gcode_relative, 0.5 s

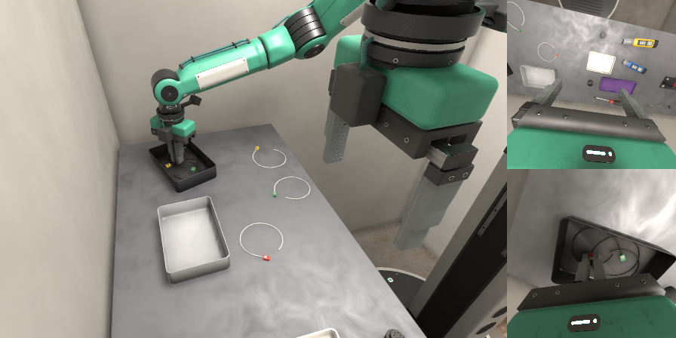R 632 -453 841, 2 0 -100, -74 67 -2, 8. L 480 111 1164, 0 0 -100, 0 100 0, 110. Camera 648 285 1350, -25 -75 -61, -95 30 1

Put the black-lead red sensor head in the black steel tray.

T1 G91 G1 X0.0 Y0.1 Z-1.0 A0.0 B0.0 C0.0 S23.0
